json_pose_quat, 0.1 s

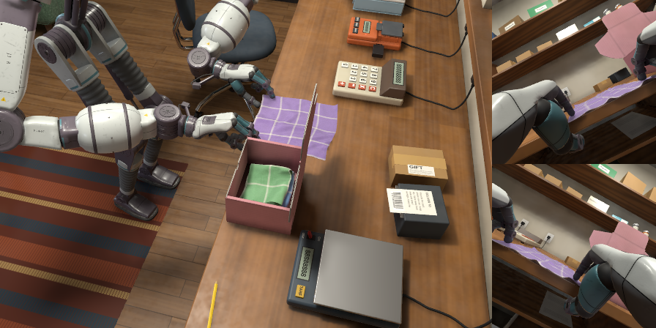R 601 -138 745, 67 24 -70, 69 14 71, 29, tips 21 23 154, 22 91 154, 9 54 93. L 563 71 745, 73 0 -69, -68 -14 -72, 30, tips 22 -23 153, 22 -92 155, 9 -54 93. Base. Camera 1004 -1024 1743, -28 60 -75, 91 42 0
{"right": {"position": [0.601, -0.138, 0.745], "rotation": [0.208, 0.569, 0.725, 0.328], "gripper": 0.029, "thumb": [0.021, 0.023, 0.154], "index": [0.022, 0.091, 0.154], "middle": [0.009, 0.054, 0.093]}, "left": {"position": [0.563, 0.071, 0.745], "rotation": [0.261, -0.693, 0.603, -0.297], "gripper": 0.030, "thumb": [0.022, -0.023, 0.153], "index": [0.022, -0.092, 0.155], "middle": [0.009, -0.054, 0.093]}, "base": [0.000, 0.000, 0.000]}

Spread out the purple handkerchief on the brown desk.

{"right": {"position": [0.604, -0.139, 0.745], "rotation": [0.208, 0.568, 0.726, 0.328], "index": [0.022, 0.092, 0.154], "middle": [0.009, 0.055, 0.092]}, "left": {"position": [0.568, 0.070, 0.746], "gripper": 0.029, "thumb": [0.021, -0.023, 0.153], "index": [0.022, -0.093, 0.155], "middle": [0.009, -0.054, 0.092]}}
